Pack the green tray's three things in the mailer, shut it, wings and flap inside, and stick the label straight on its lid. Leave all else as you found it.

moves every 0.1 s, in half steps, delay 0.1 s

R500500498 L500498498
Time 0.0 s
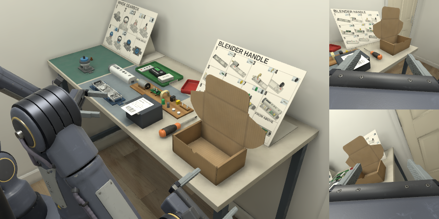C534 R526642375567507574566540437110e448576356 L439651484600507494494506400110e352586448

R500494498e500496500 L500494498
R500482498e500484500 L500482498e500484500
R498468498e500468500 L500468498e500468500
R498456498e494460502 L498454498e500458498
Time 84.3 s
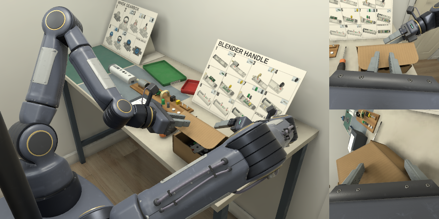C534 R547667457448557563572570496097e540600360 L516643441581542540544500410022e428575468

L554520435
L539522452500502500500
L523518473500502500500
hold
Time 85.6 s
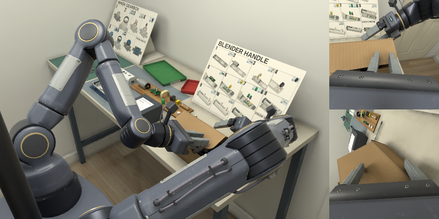C534 R547666457448557563572570496097e539599360 L526651430582542538542500409022e446583465

L512524499
L514522503
L514520507
R496498496502498498500 L512522507
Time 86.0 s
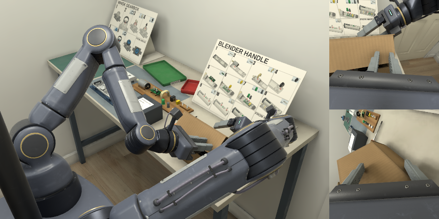C534 R547667457448557563572570496097e539599360 L529655431582542538542500409022e450587465

R496500496504496496500 L508524506
R496500496504496494500 L502526502
R496500496506494494500 L498528502
R494498494508492492500 L498528502
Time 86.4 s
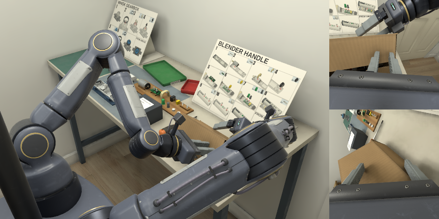C534 R546667456448557563574567501097e540599359 L531661431582542538542500409021e453591466

R494500494509490489500e505506490 L500528504
R491502490513486485500 L498524502
R491504488515482481500 L496518500
R491504488513484481500 L494514498
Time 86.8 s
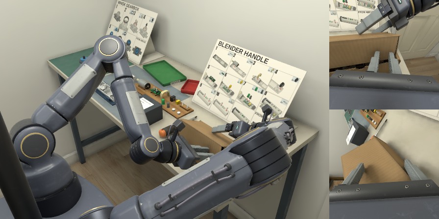C534 R545667455448557563580558515097e541600356 L530666431582542538542500409021e456595466

R493506490511486483500 L492508494
R496510492511488485500 L475500483
R496512492509488485500 L456492472502502500513
R498510494511486483500 L437490484512504505500
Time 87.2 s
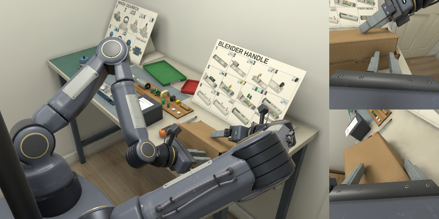C534 R545668453448557563584547527097e542600354 L525667428582542537541500409022e457595465

R500510494515482479500 L424490508523508513500
R502512494517480477500 L426492538529510518500
R502512494517482477500 L431492562531510520500
R502510494517482479500 L438494574529510520500
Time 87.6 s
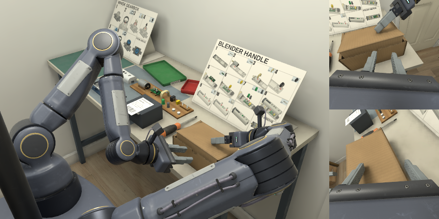C534 R545670452448557563585530543097e543602353 L510666435580544540534523409034e448586466

R502510494517482479500 L440494579529510520500
R502508494515484481500 L443494583529510520500
R502506496511488485500 L447494585529510520500
R500504496506494492500 L449494587531510520500
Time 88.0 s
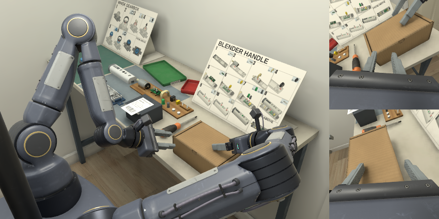C534 R546672451447557563582514555097e544604351 L498664453576547544521547414034e428576469

R500498498 L449494585531510518500
R508476498498506498500 L447492587531510518500
R514452497496512502460e491474484 L447490583529510518500
R518444493496524506460 L442488579531510518500
